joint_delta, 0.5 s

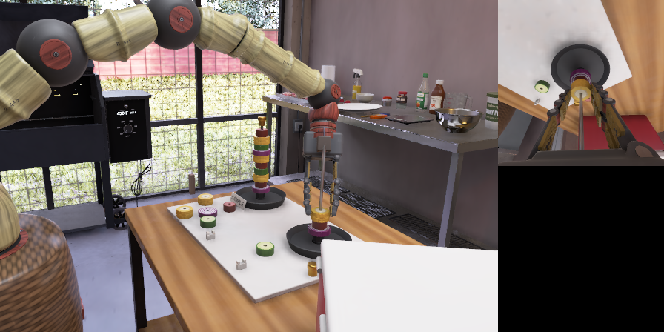R joints 2 50 14 55 -22 77 131, 734 -127 111, -26 -35 -90, 81 -58 -1, 43. Torso joints 304. Camera 117 -834 487, 49 82 -29, 86 -51 1

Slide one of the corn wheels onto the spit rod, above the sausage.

R501502504502502493501510
